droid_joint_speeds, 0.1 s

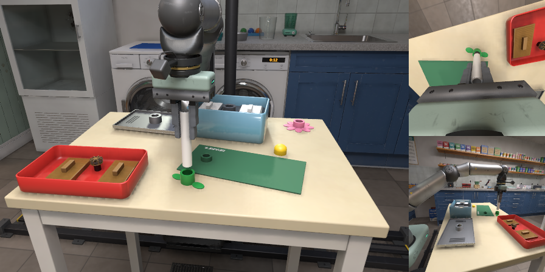R joints -23 49 -37 45 27 92 6, 690 107 119, 0 0 -100, -13 -99 0, 20. Torso joints 320. Camera 1230 224 360, -90 -13 -41, -14 99 -1

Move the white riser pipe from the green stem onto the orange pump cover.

[-0.26, -0.34, -0.06, 0.60, -0.12, -0.21, -0.05, 1.00, 0.000]
